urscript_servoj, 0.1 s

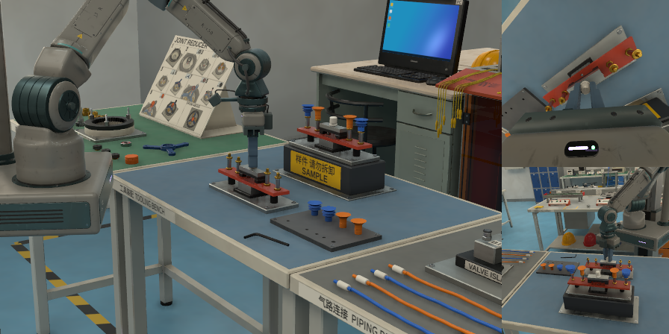R joints -59 45 -58 114 49 51 157, 502 124 88, 0 -2 -100, 3 100 -2, 17. Torso joints 506. Base. Camera 357 -1750 591, 7 96 -27, 100 -8 0
servoj([-1.0351, 0.7779, -1.0065, 1.9829, 0.8493, 0.8862, 2.7348])
rq_move(216)
set_torso([0.506])
set_base([0.000, 0.000, 0.0000])

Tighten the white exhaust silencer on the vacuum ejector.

servoj([-1.0419, 0.7747, -1.0113, 1.9861, 0.8480, 0.8798, 2.7372])
rq_move(182)
set_base([0.000, 0.000, -0.0001])
